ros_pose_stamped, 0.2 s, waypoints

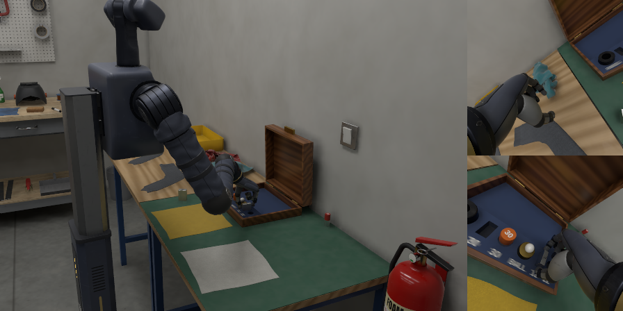R 490 -8 877, 0 2 -100, 100 -7 0, 26, tips 14 18 124, 15 75 125, 7 43 70, -10 40 61, -21 40 55. L 410 400 1007, 0 0 -100, -100 0 0, 26, tips 15 -19 124, 15 -75 125, 6 -44 74, -10 -40 66, -21 -39 60. Camera -332 -1385 1607, 46 83 -31, 88 -48 1
right_pose: {position: {x: 0.4896, y: -0.0081, z: 0.8773}, orientation: {x: -0.731, y: -0.683, z: -0.008, w: 0.008}}
right_gripper: {position: 0.0264}
right_thumb: {thumb_x: 0.0144, thumb_y: 0.0178, thumb_z: 0.1242}
right_index: {index_x: 0.0147, index_y: 0.0753, index_z: 0.1253}
right_middle: {middle_x: 0.0068, middle_y: 0.0432, middle_z: 0.0696}
right_ring: {ring_x: -0.0100, ring_y: 0.0399, ring_z: 0.0609}
right_little: {little_x: -0.0214, little_y: 0.0396, little_z: 0.0552}
left_pose: {position: {x: 0.4101, y: 0.4004, z: 1.0069}, orientation: {x: 0.706, y: -0.708, z: 0.001, w: 0.002}}
left_gripper: {position: 0.0257}
left_thumb: {thumb_x: 0.0147, thumb_y: -0.0189, thumb_z: 0.1240}
left_index: {index_x: 0.0153, index_y: -0.0754, index_z: 0.1251}
left_middle: {middle_x: 0.0064, middle_y: -0.0436, middle_z: 0.0744}
left_ring: {ring_x: -0.0097, ring_y: -0.0402, ring_z: 0.0665}
left_little: {little_x: -0.0214, little_y: -0.0389, little_z: 0.0600}

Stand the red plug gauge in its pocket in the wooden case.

right_pose: {position: {x: 0.4898, y: -0.0085, z: 0.8797}, orientation: {x: -0.731, y: -0.683, z: -0.008, w: 0.008}}
right_gripper: {position: 0.0271}
right_thumb: {thumb_x: 0.0146, thumb_y: 0.0174, thumb_z: 0.1242}
right_index: {index_x: 0.0148, index_y: 0.0754, index_z: 0.1253}
right_middle: {middle_x: 0.0058, middle_y: 0.0431, middle_z: 0.0730}
right_ring: {ring_x: -0.0100, ring_y: 0.0409, ring_z: 0.0644}
right_little: {little_x: -0.0211, little_y: 0.0394, little_z: 0.0570}
left_pose: {position: {x: 0.4102, y: 0.4004, z: 1.0069}, orientation: {x: 0.706, y: -0.708, z: 0.001, w: 0.002}}
left_gripper: {position: 0.0254}
left_thumb: {thumb_x: 0.0148, thumb_y: -0.0195, thumb_z: 0.1240}
left_index: {index_x: 0.0151, index_y: -0.0760, index_z: 0.1251}
left_middle: {middle_x: 0.0063, middle_y: -0.0439, middle_z: 0.0736}
left_ring: {ring_x: -0.0101, ring_y: -0.0402, ring_z: 0.0658}
left_little: {little_x: -0.0214, little_y: -0.0393, little_z: 0.0598}
